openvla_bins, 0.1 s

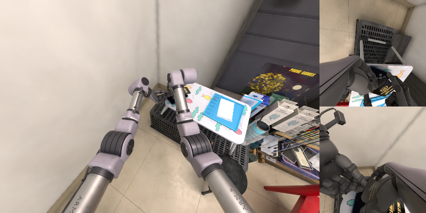R 81 -97 722, -6 63 77, -26 -76 60, 81, tips 15 -1 125, 25 95 126, 5 95 126, -11 40 66, -27 37 60. L 52 -90 719, 96 -22 16, 0 -60 -80, 0, tips 15 -42 124, 21 -52 124, 5 -52 124, -12 -43 56, -28 -41 51. Base. Head -3 53. Camera 1149, 0 -60 -80

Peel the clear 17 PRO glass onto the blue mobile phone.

128 128 128 128 128 128 200 128 125 128 128 127 128 128 128 128 128 127 130 128 128 129 128 128 128 128 128 128 0 128 128 128 128 128 128 128 128 128 128 128 128 128 128 128 128 128 128 128 128
